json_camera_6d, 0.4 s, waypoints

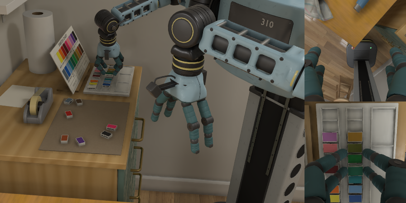R -166 -128 1416, -4 67 74, 100 7 0, 24, tips 19 -21 131, 19 20 131, -19 22 131, -19 -21 131. L 60 56 757, -5 87 49, -59 -43 68, 112, tips 19 66 131, 19 -66 131, -19 -66 131, -19 66 131. Base. Camera 1446, 6 -87 -49
{"right": {"position": [-0.166, -0.128, 1.416], "rotation": [0.051, -0.736, 0.675, 0.998, 0.066, -0.003], "gripper": 0.024, "thumb": [0.019, -0.021, 0.131], "index": [0.019, 0.020, 0.131], "middle": [-0.019, 0.022, 0.131], "ring": [-0.019, -0.021, 0.131]}, "left": {"position": [0.060, 0.056, 0.757], "rotation": [-0.805, 0.255, -0.536, -0.591, -0.427, 0.684], "gripper": 0.112, "thumb": [0.019, 0.066, 0.131], "index": [0.019, -0.066, 0.131], "middle": [-0.019, -0.066, 0.131], "ring": [-0.019, 0.066, 0.131]}, "base": [0.000, 0.000, 0.000]}

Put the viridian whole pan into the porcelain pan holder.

{"right": {"position": [-0.166, -0.127, 1.415], "rotation": [0.051, -0.736, 0.675, 0.998, 0.066, -0.003], "gripper": 0.025, "thumb": [0.019, -0.021, 0.130], "index": [0.019, 0.021, 0.131], "middle": [-0.019, 0.016, 0.130], "ring": [-0.019, -0.017, 0.130]}, "left": {"position": [0.060, 0.056, 0.757], "rotation": [-0.805, 0.254, -0.536, -0.591, -0.428, 0.684], "gripper": 0.112, "thumb": [0.019, 0.066, 0.131], "index": [0.019, -0.066, 0.131], "middle": [-0.019, -0.066, 0.131], "ring": [-0.019, 0.066, 0.131]}, "base": [0.000, 0.000, 0.001]}
